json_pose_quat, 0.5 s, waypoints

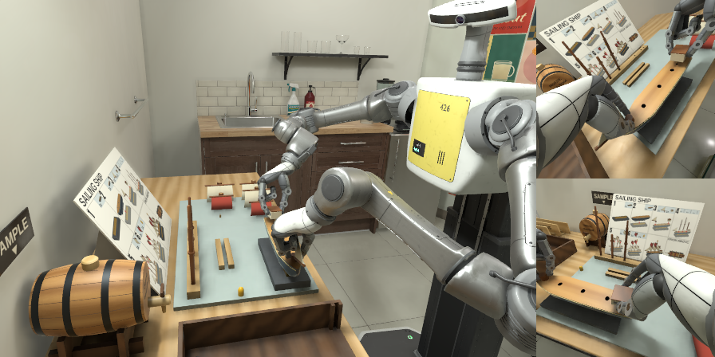R 557 -40 120, 0 50 -87, 100 5 3, 13, tips 15 31 134, 21 72 136, 7 49 68, -11 47 60. L 549 176 108, -13 -19 -97, -91 41 4, 3, tips 16 -36 134, 17 -63 135, 7 -49 68, -11 -46 60. Base. Camera 721 843 536, -15 -93 -34, -99 15 2
{"right": {"position": [0.557, -0.040, 0.120], "rotation": [0.175, -0.665, -0.701, -0.188], "gripper": 0.013, "thumb": [0.015, 0.031, 0.134], "index": [0.021, 0.072, 0.136], "middle": [0.007, 0.049, 0.068], "ring": [-0.011, 0.047, 0.060]}, "left": {"position": [0.549, 0.176, 0.108], "rotation": [0.106, 0.541, -0.833, 0.044], "gripper": 0.003, "thumb": [0.016, -0.036, 0.134], "index": [0.017, -0.063, 0.135], "middle": [0.007, -0.049, 0.068], "ring": [-0.011, -0.046, 0.060]}, "base": [0.000, 0.000, 0.000]}

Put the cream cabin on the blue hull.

{"right": {"position": [0.557, -0.042, 0.114], "rotation": [0.168, -0.705, -0.669, -0.162], "gripper": 0.000, "thumb": [0.023, 0.063, 0.121], "index": [0.022, 0.040, 0.122], "middle": [0.007, 0.048, 0.068]}, "left": {"position": [0.549, 0.175, 0.106], "gripper": 0.000, "thumb": [0.021, -0.069, 0.119], "index": [0.023, -0.032, 0.120], "middle": [0.007, -0.048, 0.068], "ring": [-0.011, -0.046, 0.061]}, "base": [0.000, 0.000, 0.001]}
